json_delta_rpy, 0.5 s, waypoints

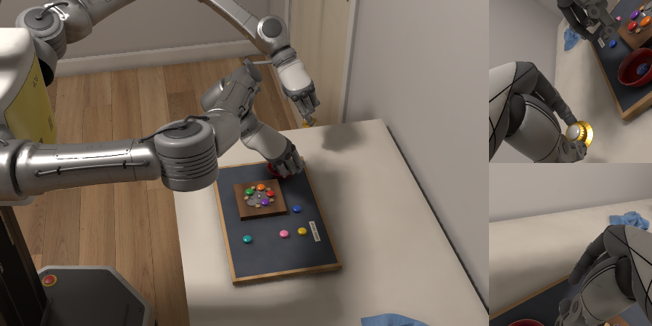R 672 58 91, 33 18 -93, 70 -71 11, 10, tips 17 32 122, 18 70 123, 7 47 80, -11 43 71. L 722 224 106, 38 -11 -92, -27 94 -23, 11, tips 15 -30 134, 16 -68 136, 7 -48 68, -11 -46 60. Base. Camera 607 -1011 1082, -3 74 -68, 100 2 -2

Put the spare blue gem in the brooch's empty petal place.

{"right": {"position": {"x": 22.4, "y": -71.3, "z": -21.7}, "rotation": {"roll": -12.9, "pitch": 17.4, "yaw": -27.5}, "thumb": {"thumb_x": 0.4, "thumb_y": -0.1, "thumb_z": 0.0}, "index": {"index_x": 0.0, "index_y": -0.2, "index_z": -0.1}, "middle": {"middle_x": 0.0, "middle_y": 0.2, "middle_z": 0.1}, "ring": {"ring_x": 0.0, "ring_y": 0.0, "ring_z": 0.1}}, "left": {"position": {"x": 0.4, "y": -0.2, "z": -0.3}, "grip": 0.00, "thumb": {"thumb_x": 3.9, "thumb_y": -11.6, "thumb_z": -2.9}, "index": {"index_x": 1.9, "index_y": 11.7, "index_z": -4.1}, "middle": {"middle_x": -0.1, "middle_y": 0.4, "middle_z": 0.9}, "ring": {"ring_x": 0.0, "ring_y": 0.8, "ring_z": 0.8}}, "base": {"forward": 0.1, "left": 0.0, "turn_left": 0.0}}
